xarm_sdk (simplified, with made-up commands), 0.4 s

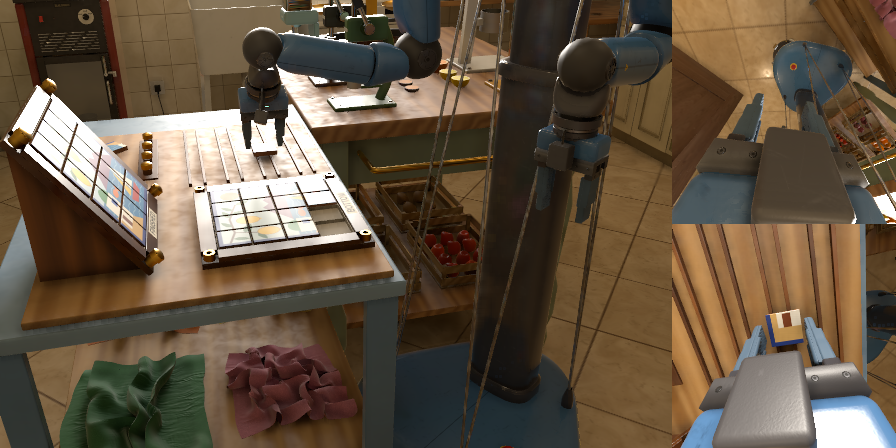R 284 -407 928, -19 -32 -93, -85 52 0, 56. L 190 223 949, 0 0 -100, 0 -100 0, 56. Base. Camera 1085 626 1399, -62 -63 -46, -71 70 -1
right.set_servo_cartesian([284.1, -407.2, 928.2, -179.8, -22.0, -121.6])
right.set_gripper_position(508)
left.set_servo_cartesian([190.4, 223.0, 949.0, -179.8, 0.3, 0.0])
left.set_gripper_position(508)
base.move(0.0, 0.0, 0.0)

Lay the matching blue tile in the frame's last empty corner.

right.set_servo_cartesian([284.2, -407.4, 919.7, -179.8, -22.0, -121.1])
left.set_servo_cartesian([190.4, 223.1, 948.9, -179.8, 0.3, 0.0])
base.move(0.0, 0.1, 0.0)
